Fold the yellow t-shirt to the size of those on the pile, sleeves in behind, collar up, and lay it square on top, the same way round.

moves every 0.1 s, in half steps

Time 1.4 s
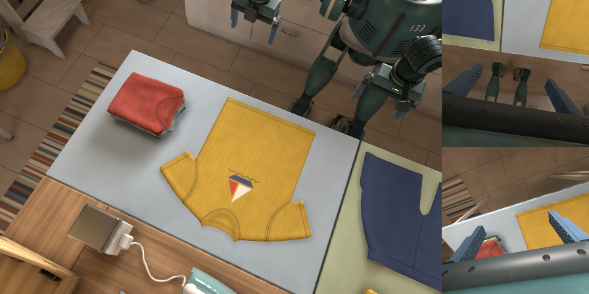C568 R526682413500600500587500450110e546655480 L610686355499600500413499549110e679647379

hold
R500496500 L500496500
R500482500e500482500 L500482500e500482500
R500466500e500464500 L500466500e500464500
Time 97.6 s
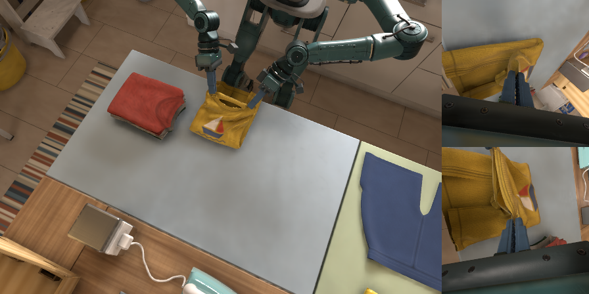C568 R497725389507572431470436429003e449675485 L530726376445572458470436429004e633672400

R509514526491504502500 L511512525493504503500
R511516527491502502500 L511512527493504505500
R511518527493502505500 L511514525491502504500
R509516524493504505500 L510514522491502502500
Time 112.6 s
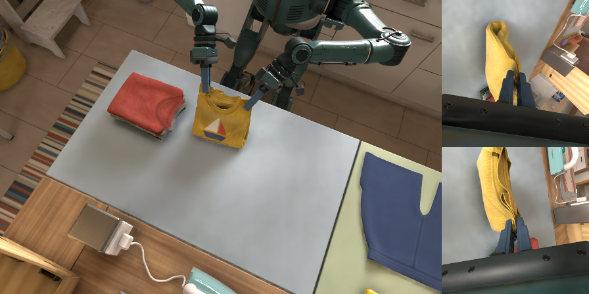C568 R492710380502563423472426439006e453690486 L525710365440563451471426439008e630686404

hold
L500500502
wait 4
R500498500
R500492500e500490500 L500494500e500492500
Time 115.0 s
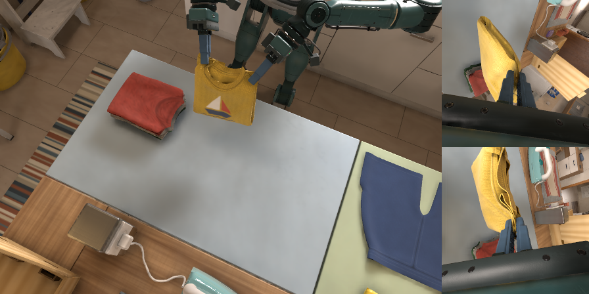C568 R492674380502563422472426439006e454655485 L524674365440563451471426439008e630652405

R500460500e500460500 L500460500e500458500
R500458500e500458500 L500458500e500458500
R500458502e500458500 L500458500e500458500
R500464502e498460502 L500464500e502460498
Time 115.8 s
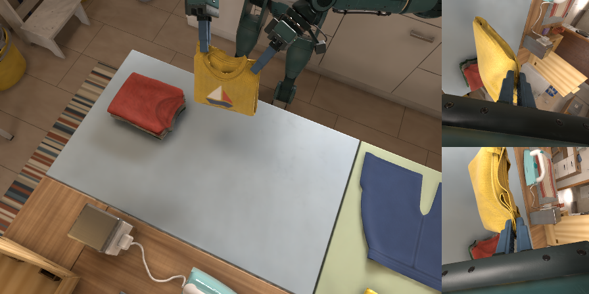C568 R492663380502563422472426439006e453642486 L524663365440563451471426439008e630639404

hold
hold
hold
hold
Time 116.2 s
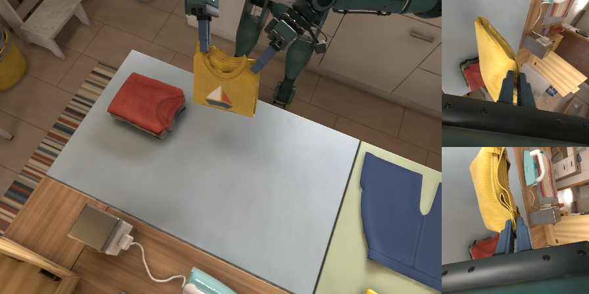C568 R492663380502563422472426439006e453642486 L524663365440563451471426439008e630639404

B501501499
B504504493
B508508485
B513513475
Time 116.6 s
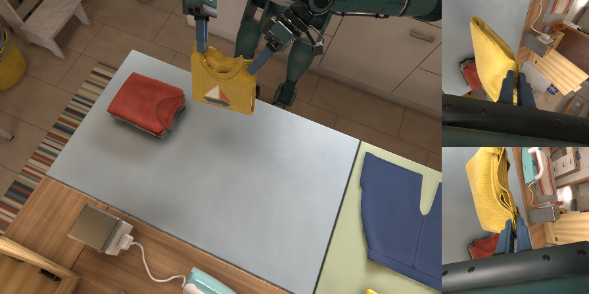C568 R489662380499563422470426440006e453642486 L521662364438563453470426440008e629639401

B518518466
B523523458
B527527451
B531530445
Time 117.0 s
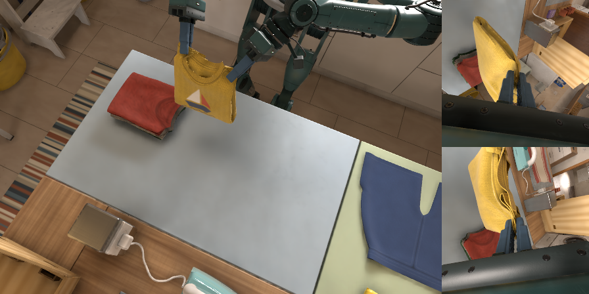C568 R478662378489563423463426444006e456642488 L507663358433563461462426445008e620639383

L500500500 B534532440
L500500500 B536533436
B537534433
B538535432
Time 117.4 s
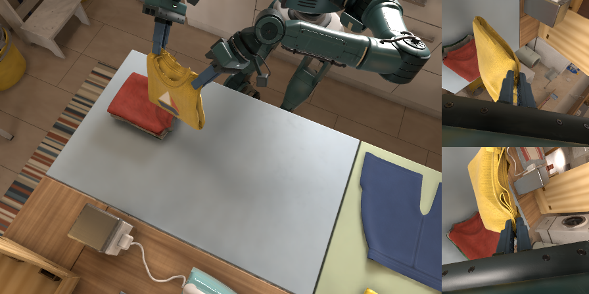C568 R460663379475563426453426452006e459642491 L485663353427563475452426453008e601639357

B538536432
B537535433
B536534436
B534531440
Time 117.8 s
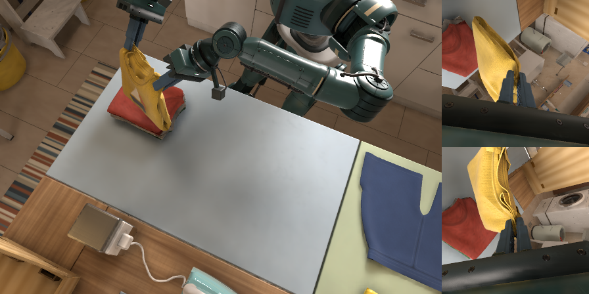C568 R443663382461563433445426462006e463642493 L462663353423563489444426463008e576638334

B530529445
B526526452
B522522459
B518518467
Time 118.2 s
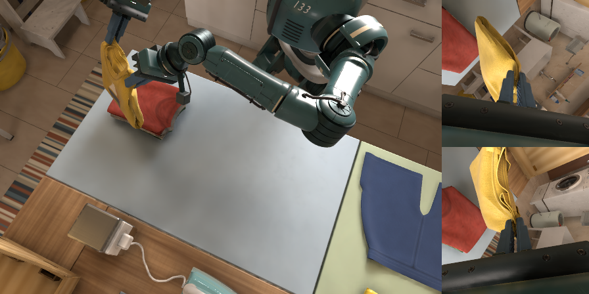C568 R431663387452563439440426470006e467642494 L446663355423563500440426471008e555638320

B514513475
B509508484
hold
hold
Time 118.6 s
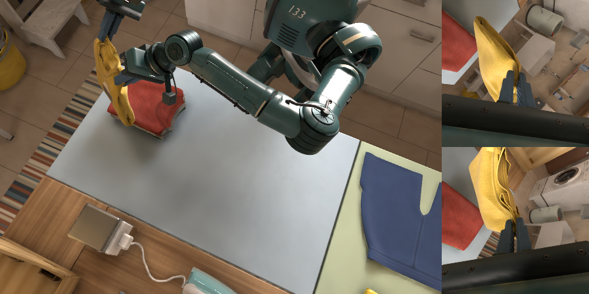C568 R427663389450563441439426472006e468642494 L442663356423563503438426473008e547639316

hold
hold
hold
hold
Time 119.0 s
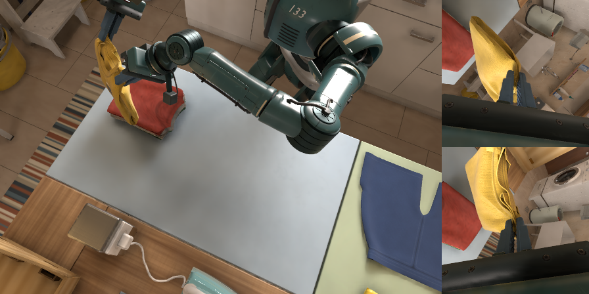C568 R427663389450563441439426472006e468642494 L442663356423563503439426473008e547639316

hold
hold
hold
hold
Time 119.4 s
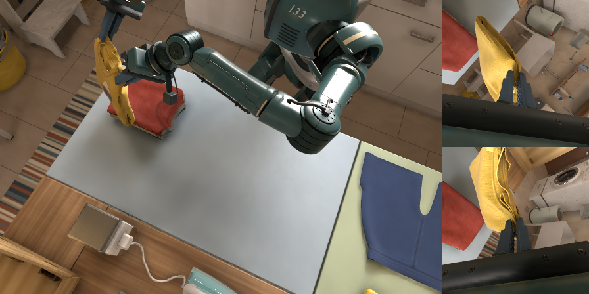C568 R427663389450563441439426472006e468642494 L442663356423563503439426473008e547639316

hold
hold
hold
hold
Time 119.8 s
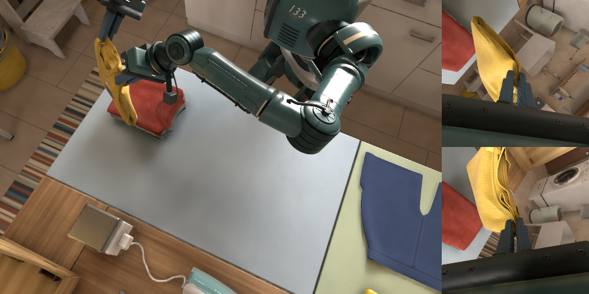C568 R427663389450563441439426472006e468642494 L442663356423563503439426473008e547639316

hold
hold
hold
hold
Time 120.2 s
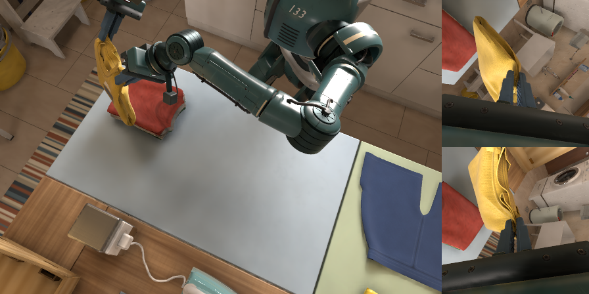C568 R427663389450563441439426472006e468642494 L442662356423563503439426473008e547639316

hold
hold
hold
R501504506500510500500 L493504505500510500500
R501508515500520502500 L485508511500520502500
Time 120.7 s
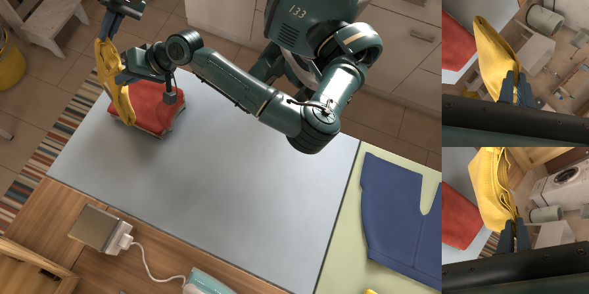C568 R428663390449563442438426474006e468642494 L441663357423563505438426475008e547639316

R502510521500524502500 L479510514500524502500
R501512525500524502500 L476512518500524502500
R502514529500524502500 L474514519500524502500
R502514529500524502500 L471514521500524502500
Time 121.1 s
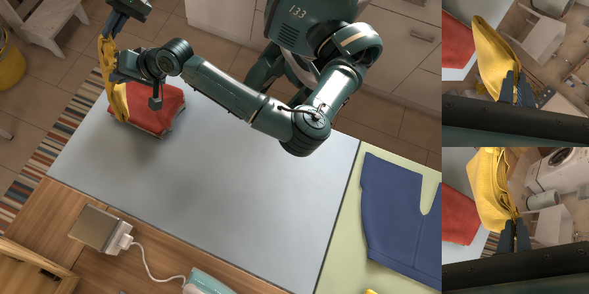C568 R428665394438562451436425485006e468640495 L436665360424562518436425486008e544644316

R505514527500524502500 L471516521500524502500
R503516527500524502500 L471516521500524502500
R503516525500524502500 L474516519500524502500
R504514521500524502500 L476514520499524504500
